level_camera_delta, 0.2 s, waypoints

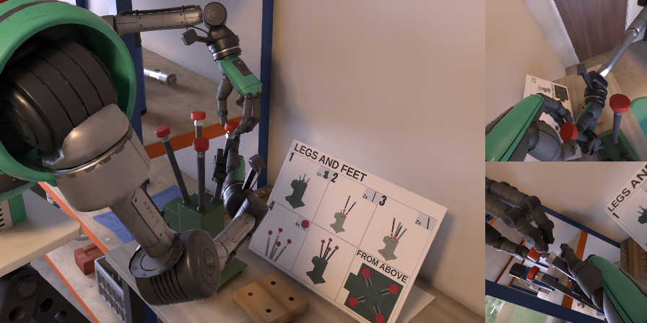R -78 579 1098, -81 -19 55, 53 14 83, 0, tips 64 98 77, 23 44 56, 5 45 53, -13 44 53, -28 41 61. L -15 504 1077, -20 98 -3, -82 -15 56, 25, tips 14 -27 124, 24 -67 125, 6 -67 125, -9 -40 58, -21 -40 52. Base. Camera 897, 1 48 88, 100 -1 0

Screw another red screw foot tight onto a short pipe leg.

R499501500498500497500t500498503i500502500m500502498r500502499l500500499 L500499499492533498501t500500500i500499500m500499500r500500500l500501501 B500500500
